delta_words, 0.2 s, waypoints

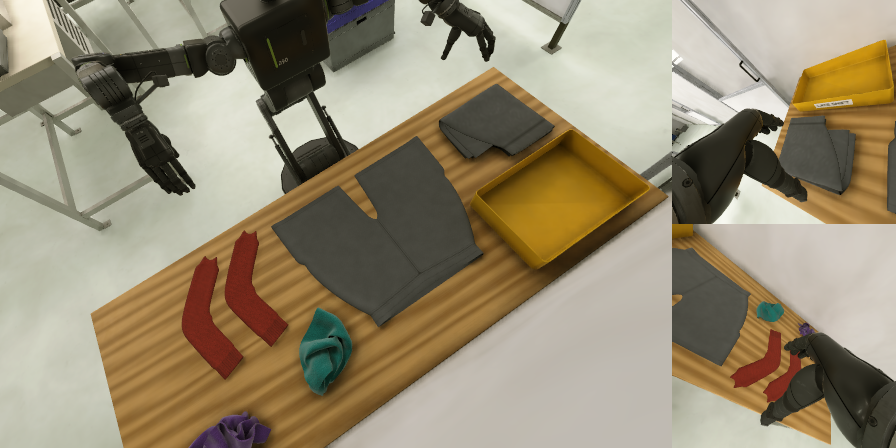R -480 620 452, 0 100 0, 51 0 -86, 96, tips 15 -12 123, 21 106 124, 4 106 125, -13 107 122, -28 104 102. L 283 683 813, 13 99 -5, -93 14 33, 96, tips 15 12 123, 21 -106 124, 4 -106 125, -13 -107 122, -28 -104 102. Base. Camera 1786, -12 91 40, 99 14 0

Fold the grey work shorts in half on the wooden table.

R right 2 near 2 tipaway 0 L right 1 near 2 B591500500
